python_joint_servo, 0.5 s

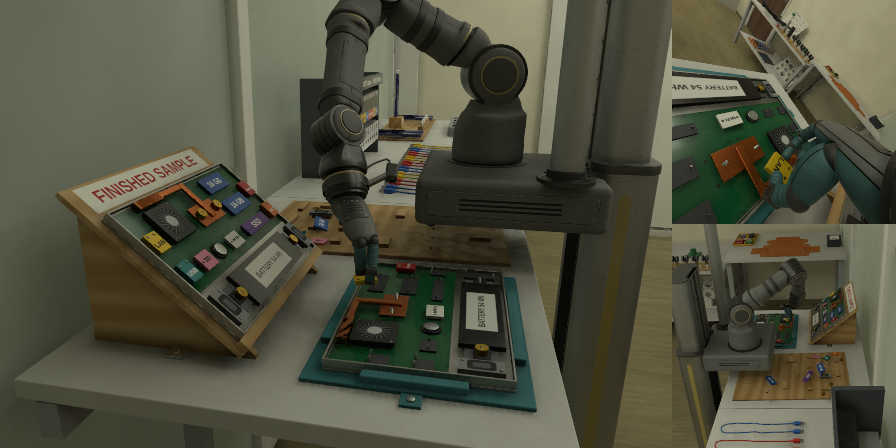R joints -12 54 50 111 -11 16 -57, 219 397 821, -5 -3 -100, -36 93 -1, 11, tips 15 22 91, 15 54 92, 6 38 53. Torso joints 556. Base. Camera 91 1098 1124, 22 -93 -30, -97 -23 -1
arm.servo_j([-0.202, 0.942, 0.865, 1.932, -0.197, 0.273, -1.001])
arm.gripper.move(0.011)
arm.move_thumb(0.015, 0.022, 0.091)
arm.move_index(0.015, 0.054, 0.092)
arm.move_middle(0.006, 0.038, 0.053)
torso.move(0.556)
base.move(0.000, 0.000, 0.000)

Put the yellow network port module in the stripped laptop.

arm.servo_j([-0.830, 0.954, 0.511, 1.577, -0.050, 0.159, -0.555])
arm.gripper.move(0.000)
arm.move_thumb(0.015, 0.031, 0.087)
arm.move_index(0.016, 0.044, 0.087)
